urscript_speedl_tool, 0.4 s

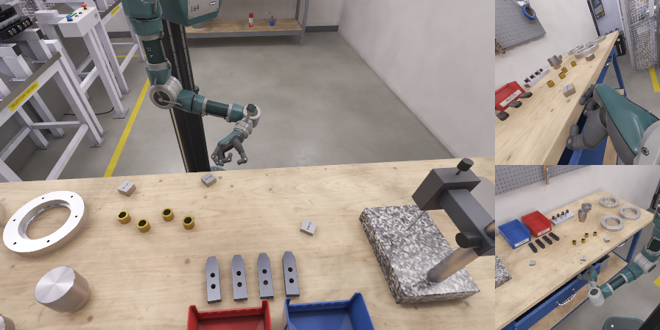R -58 608 587, 16 42 -89, -98 -6 -21, 27, tips 16 18 106, 17 77 107, 6 44 74, -10 41 66, -21 39 59. Camera 1506, 0 72 70, 100 1 0

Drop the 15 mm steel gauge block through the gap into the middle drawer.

speedl(in_tool([0.064, 0.003, -0.047, 0.42, -0.35, -0.48]), a=5)
rq_move(182)
set_thumb([0.000, 0.000, 0.000])
set_index([0.000, 0.000, 0.000])
set_middle([0.000, 0.000, 0.000])
set_ring([0.000, 0.000, 0.000])
set_little([0.000, 0.000, 0.000])
